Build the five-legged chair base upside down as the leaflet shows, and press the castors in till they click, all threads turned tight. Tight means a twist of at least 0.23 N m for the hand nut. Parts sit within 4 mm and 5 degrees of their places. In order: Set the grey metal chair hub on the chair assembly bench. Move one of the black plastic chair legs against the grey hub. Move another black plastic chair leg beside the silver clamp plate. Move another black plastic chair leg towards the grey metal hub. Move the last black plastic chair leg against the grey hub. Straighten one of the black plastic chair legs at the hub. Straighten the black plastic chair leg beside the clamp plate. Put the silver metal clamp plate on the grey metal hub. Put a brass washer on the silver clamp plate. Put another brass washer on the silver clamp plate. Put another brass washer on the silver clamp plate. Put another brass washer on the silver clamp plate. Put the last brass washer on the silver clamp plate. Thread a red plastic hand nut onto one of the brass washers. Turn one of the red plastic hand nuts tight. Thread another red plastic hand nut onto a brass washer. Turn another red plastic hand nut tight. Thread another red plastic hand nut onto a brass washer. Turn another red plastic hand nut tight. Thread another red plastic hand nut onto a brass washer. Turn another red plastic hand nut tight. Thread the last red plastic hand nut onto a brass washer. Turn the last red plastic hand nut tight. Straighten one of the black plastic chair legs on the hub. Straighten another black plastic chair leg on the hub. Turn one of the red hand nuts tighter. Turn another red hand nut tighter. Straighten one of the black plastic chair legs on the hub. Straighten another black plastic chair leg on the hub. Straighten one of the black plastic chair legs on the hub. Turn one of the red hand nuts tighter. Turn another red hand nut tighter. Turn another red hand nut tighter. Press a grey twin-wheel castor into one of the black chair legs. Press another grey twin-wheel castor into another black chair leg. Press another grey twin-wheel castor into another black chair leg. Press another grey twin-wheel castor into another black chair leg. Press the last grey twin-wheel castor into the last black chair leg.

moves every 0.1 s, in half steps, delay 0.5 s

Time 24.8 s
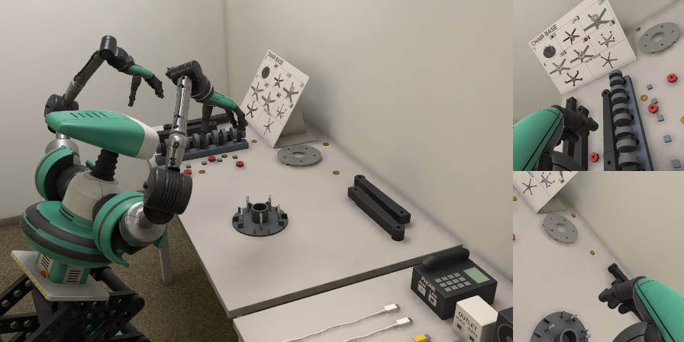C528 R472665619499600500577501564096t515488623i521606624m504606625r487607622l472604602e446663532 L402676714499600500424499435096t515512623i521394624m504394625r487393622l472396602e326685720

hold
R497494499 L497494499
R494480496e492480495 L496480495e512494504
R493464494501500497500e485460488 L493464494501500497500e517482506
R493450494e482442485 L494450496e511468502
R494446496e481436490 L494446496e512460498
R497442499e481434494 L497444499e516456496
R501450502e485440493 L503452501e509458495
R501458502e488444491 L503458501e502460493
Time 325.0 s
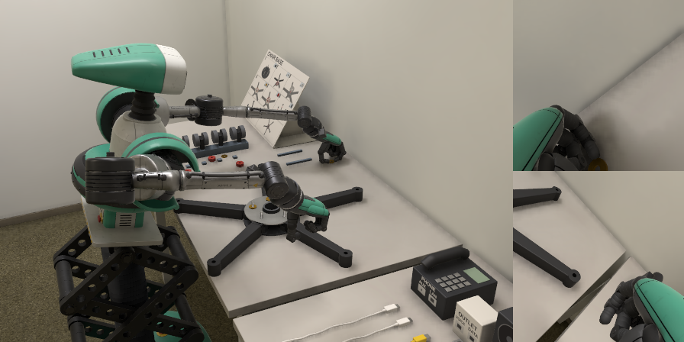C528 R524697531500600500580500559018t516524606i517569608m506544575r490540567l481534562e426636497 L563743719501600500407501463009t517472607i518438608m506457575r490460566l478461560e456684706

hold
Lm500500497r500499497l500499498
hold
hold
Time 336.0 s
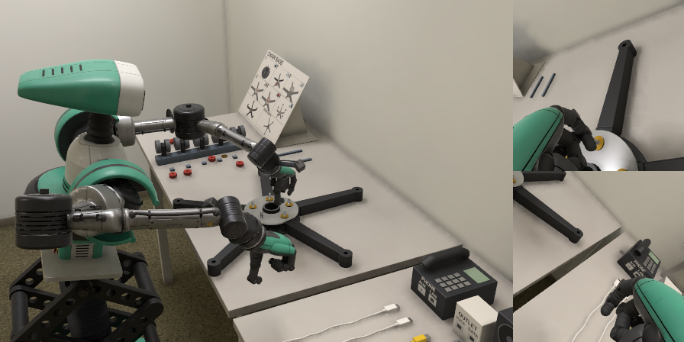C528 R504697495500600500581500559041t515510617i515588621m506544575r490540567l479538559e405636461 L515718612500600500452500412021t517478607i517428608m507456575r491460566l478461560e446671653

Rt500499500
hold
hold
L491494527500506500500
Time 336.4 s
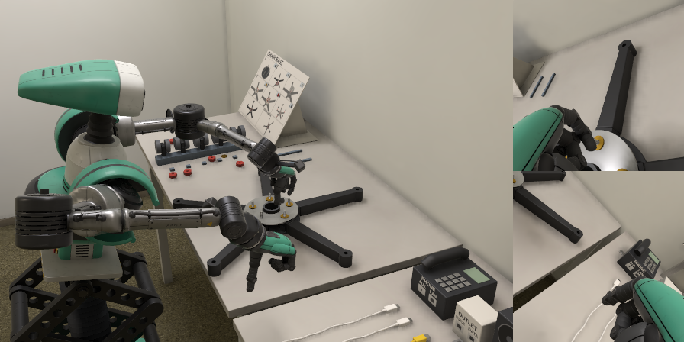C528 R504697495500600500581500559069t515491624i515604624m506544575r490540567l479539560e405636461 L515718612500600500452500412021t517478607i517428608m507456575r491460566l478461560e446671653

L482490556500512500500
L473484584500518500500
L468482599500522500500e442486598
L465480607500524500500
L463480607501526502500
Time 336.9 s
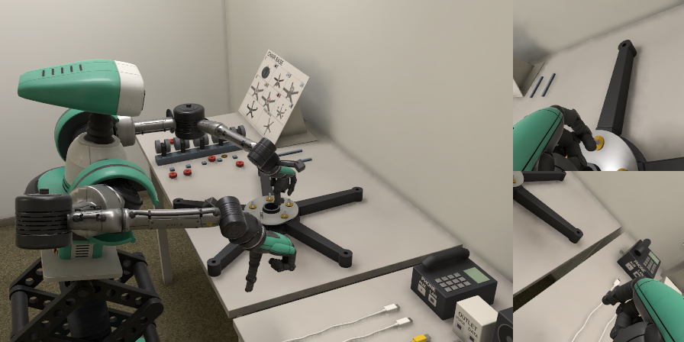C528 R504697495500600500581500559072t515488623i515605624m506544575r490540567l479539560e405636461 L515718612500600500452500412021t517478607i517428608m507456575r491460566l478461560e446671653

L461478608501526502500
L456480608500526500500e403490578
L451480603500524500500
L442480598500524500500
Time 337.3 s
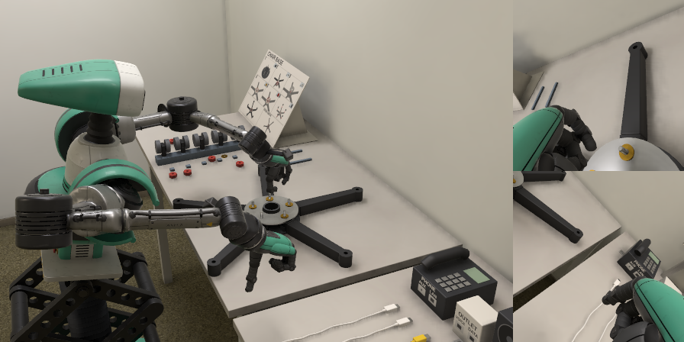C528 R504697495500600500581500559072t515488623i515605624m506544575r490540567l479539560e405636461 L510715628500600500441500419021t517478607i517428608m507456575r491460566l478461560e437670670

L434482593500524500500
L427482586500524500500
L419482581501522502500
L412482575501520502500
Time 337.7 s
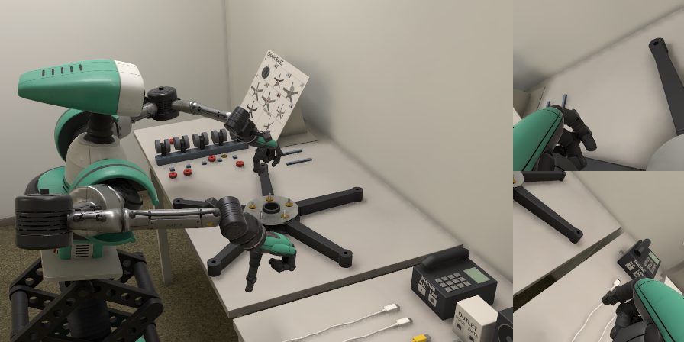C528 R504697495500600500581500559072t515488623i515605624m506544575r490540567l479539560e405636461 L502711650500600500427500432021t517478607i517428608m507456575r491460566l478461560e419668689

L407482566500520500500
L403484561500520500500
L399486556500520500500
L399486554501518502500
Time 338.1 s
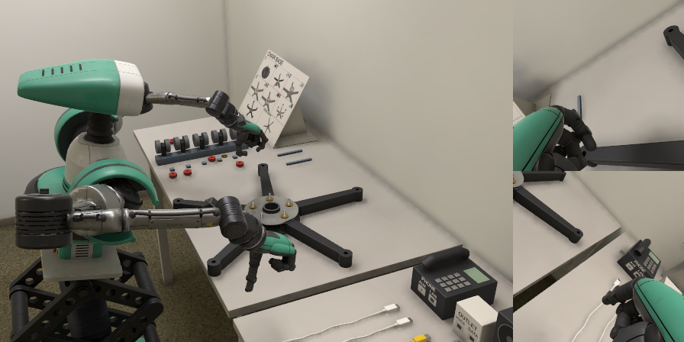C528 R504697495500600500581500559072t515488623i515605624m506544575r490540567l479539560e405636461 L488707670500600500416500446021t517478607i517428608m507456575r491460566l478461560e394668700

L398484552501518502500e383502460
L398484552498518501500e392510450
L398486552498518501500
L396486553501518502500
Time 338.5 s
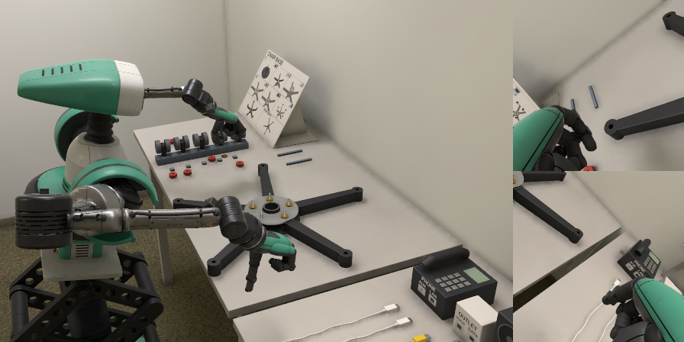C528 R504697495500600500581500559072t515488623i515605624m506544575r490540567l479539560e405636461 L469704684500600500409501459021t517478607i517428608m507456575r491460566l478461560e367668702

L398486552501518502500
L405486548499516503500
L423490539499514503500
L446494528499510503500e479516478
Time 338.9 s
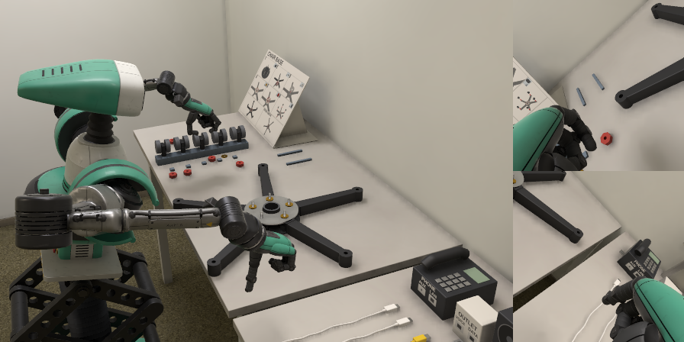C528 R504697495500600500581500559072t515488623i515605624m506544575r490540567l479539560e405636461 L448701695501600501404501472021t517478607i517428608m507456575r491460566l478461560e341668693

L472496517
L491498505500502500500
hold
hold
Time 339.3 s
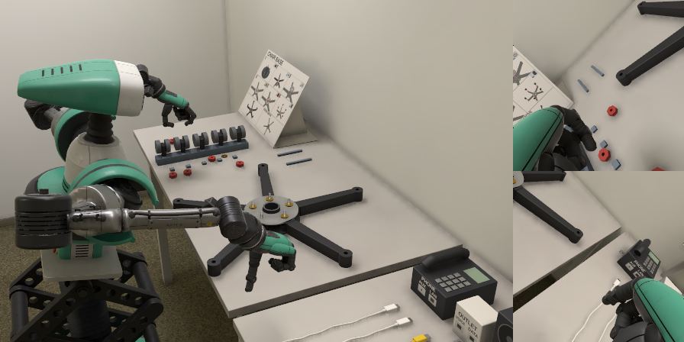C528 R503696495500600500581500559072t515488623i515605624m506544575r490540567l479539560e405636461 L427698705501600501401501484021t517478607i517428608m507456575r491460566l478461560e325670681

L500500500
B500504500
B500510500
B500518500
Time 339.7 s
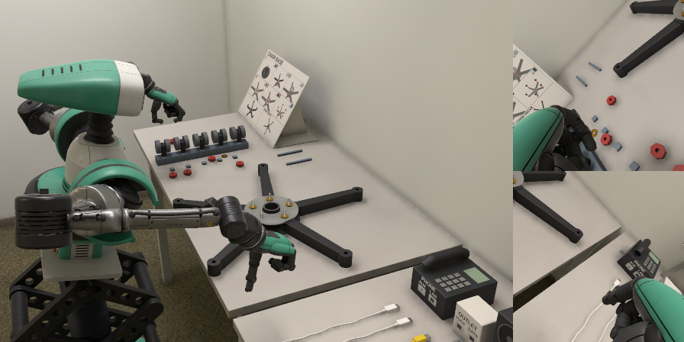C528 R504697495500600500581500559072t515488623i515605624m506544575r490540567l479539560e405636461 L420697709501600500401501489021t517478607i517428608m507456575r491460566l478461560e322672677

B500526500
B500533500
B500539500
B500545500
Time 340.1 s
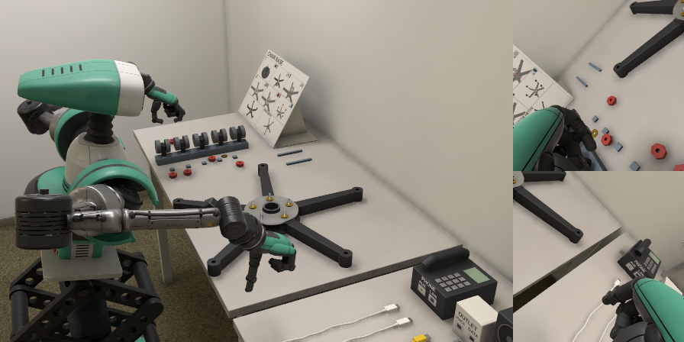C528 R504697495500600500581500559072t515488623i515605624m506544575r490540567l479539560e405636462 L420697709500600501401501489021t517478607i517428608m507456575r491460566l478461560e322672678

B500550500
B500554500
B500558500
B500560500
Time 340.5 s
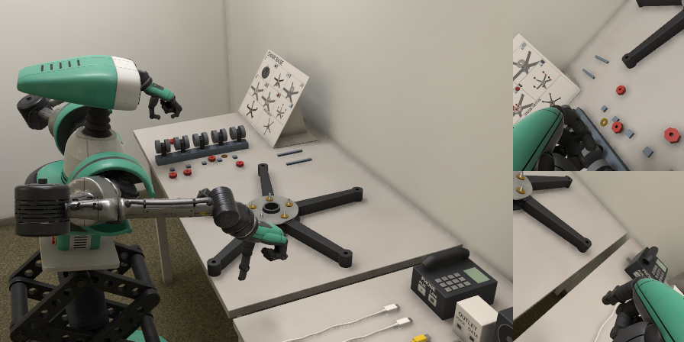C528 R499697507500600500581500559072t515488623i515605624m506544575r490540567l479539560e401636471 L415697721500600501401500489021t517478607i517428608m507456575r491460566l478461560e318672687

B500561500
B500561500
B500561500
B500559500
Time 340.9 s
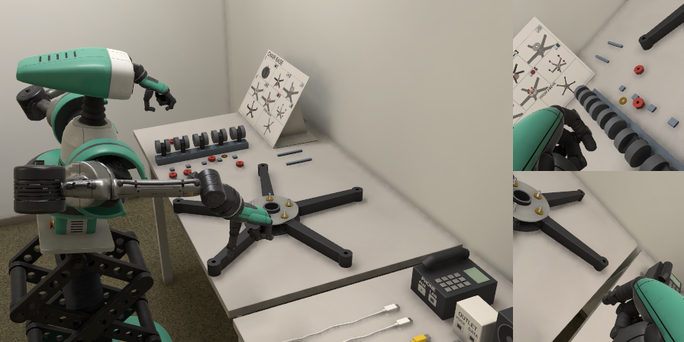C528 R491697527500600500581500559072t515488623i515605624m506544575r490540567l479539560e394636490 L407697741500600501401501489021t517478607i517428608m507456575r491460566l478461560e310672707

B500556500
B500552500
B500548500
B500542500
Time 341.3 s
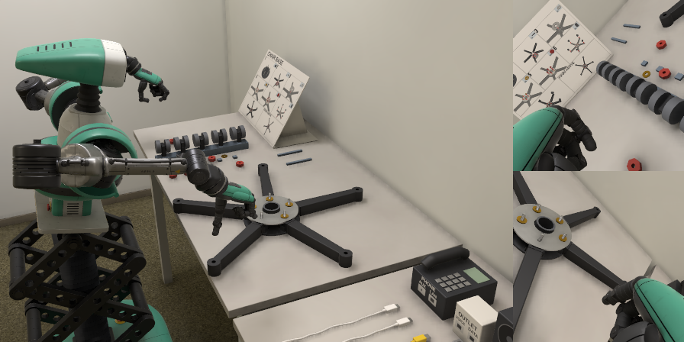C528 R483697548500600500581500559072t515488623i515605624m506544575r490540567l479539560e384636514 L399697762501600500401501489021t517478607i517428608m507456575r491460566l478461560e301672730

B500536500
B500530500
B500523500
B500515500
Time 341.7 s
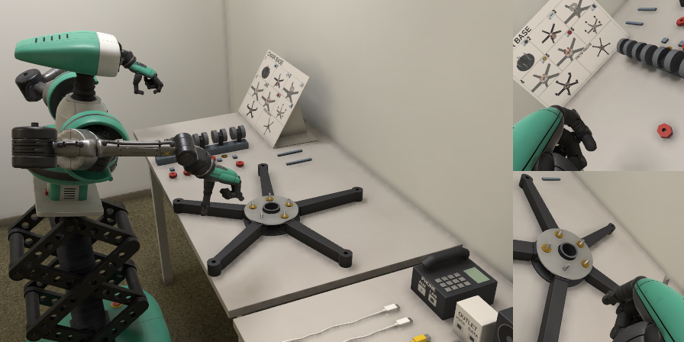C528 R473696573500600500581500559072t515488623i515605624m506544575r490540567l479539560e375636536 L389697787501600500401501489021t517478607i517428608m507456575r491460566l478461560e292672752

hold
hold
hold
hold
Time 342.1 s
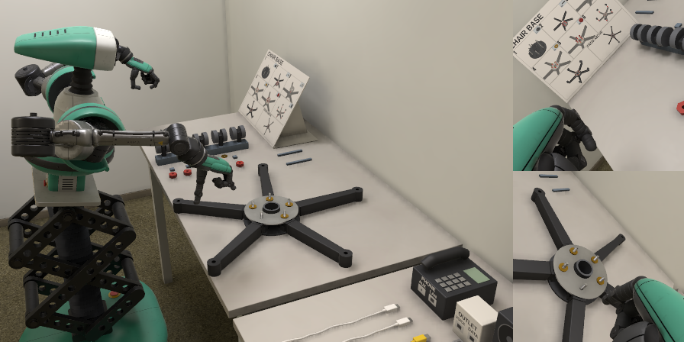C528 R468696587500600500581500559072t515488623i515605624m506544575r490540567l479539560e370636551 L384697800501600500401501489021t517478607i517428608m507456575r491460566l478461560e287672767

hold
hold
Re499516492
R501500497e498538484
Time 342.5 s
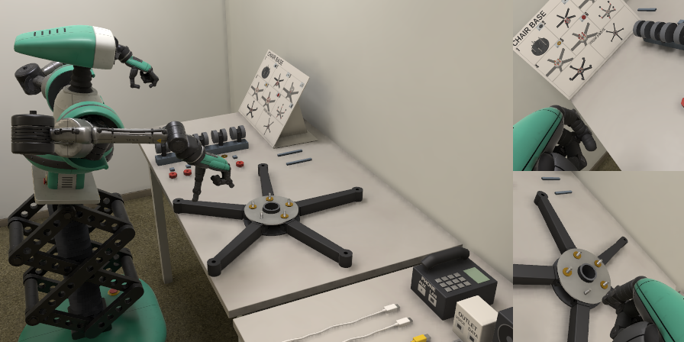C528 R467697589500600500581500559072t515488623i515605624m506544575r490540567l479539560e368636555 L383697802501600500401501489021t517478607i517428608m507456575r491460566l478461560e285672771

Re501550478
R499498498e501554480
Re501554480
R500498500e505554483
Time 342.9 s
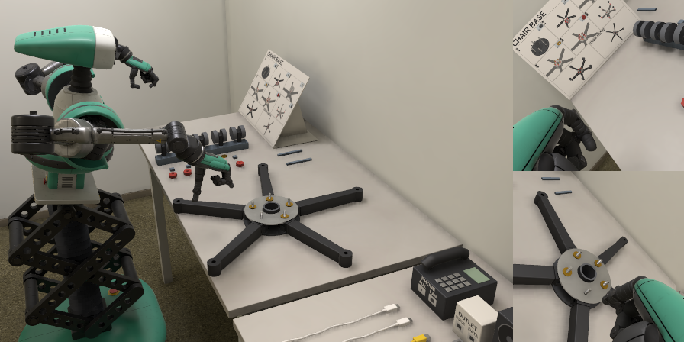C528 R467696589500600500581500559072t515488623i515605624m506544575r490540567l479539560e368636555 L383697803501600500401501489021t517478607i517428608m507456575r491460566l478461560e285672771

Re510552486
R502500499499502498500t500502501i500499501e509552488
R506502517t500508501i500494501e512534491
R511506541500502500500t500512501i500489501e526510495
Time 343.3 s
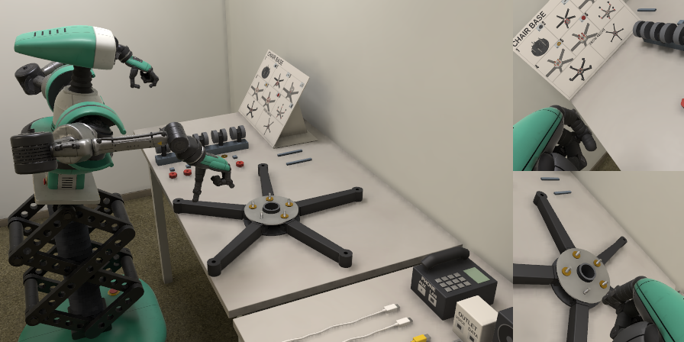C528 R467697588500600501580500559072t515488623i515605624m506544575r490540567l479539560e368646551 L383697802500600500401501489021t517478607i517428608m507456575r491460566l478461560e285672771

R517512568500504500500t500512500i500485497e544496497
R524516589500506500500t500510497i500487492e561494497
R526520599500508500500t500510490i501488484e577498500
R527520603500508500500t500512483i501489486e589508504
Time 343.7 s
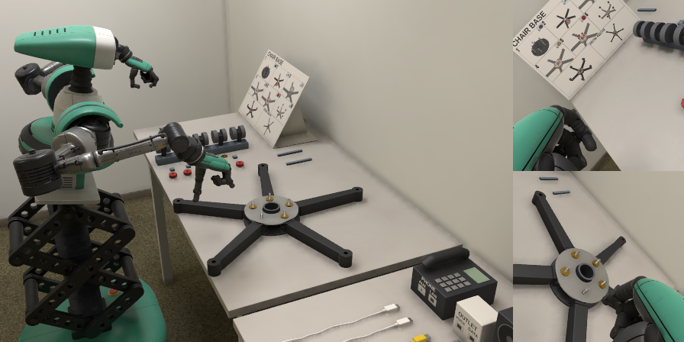C528 R467697589501600501581499559069t515490624i515604624m506544575r490540567l479539560e370657548 L383697802501600500401501489021t517478607i517428608m507456575r491460566l478461560e285672771

R527518603501508497500i501490492
R527518603501508497500t501510492i501497498
R527516603502508499500t501504497i501496499
R527516603502506499500t500504499i500497500
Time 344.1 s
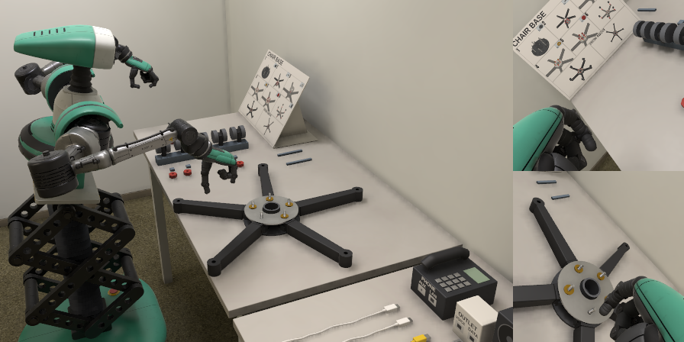C528 R471700604500600500583500556044t515505623i515584619m506544575r490540567l479539560e378658547 L383697802501600500401501489021t517478607i517428608m507456575r491460566l478461560e285672771

R529518602502508499500t500499500i500499500m500500499
R527518603502508499500t500506499i500494498m500500498r500500498l500500499
R523518602501508497500t500502500i500499500m500500499r500500499l500501500
R519518604501508497500t500502499i500497499e585540575
